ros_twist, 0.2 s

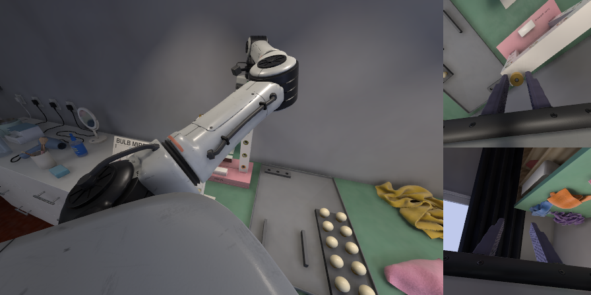R 527 -310 234, 78 -38 -50, 44 90 0, 56. L 470 584 311, 0 1 -100, -31 95 1, 37. Base. Head 65 33. Camera 108 81 567, 35 76 -55, 91 -42 0

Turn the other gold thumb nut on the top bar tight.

right_twist: {linear: {x: 0.000, y: 0.000, z: 0.000}, angular: {x: 0.00, y: 0.00, z: 0.00}}
right_gripper: {position: 0.056}
left_twist: {linear: {x: 0.000, y: 0.000, z: 0.000}, angular: {x: 0.01, y: 0.00, z: 0.61}}
left_gripper: {position: 0.037}
cmd_vel: {linear: {x: 0.000, y: 0.000}, angular: {z: 0.00}}
head: {pan: 0.00, tilt: 0.00}
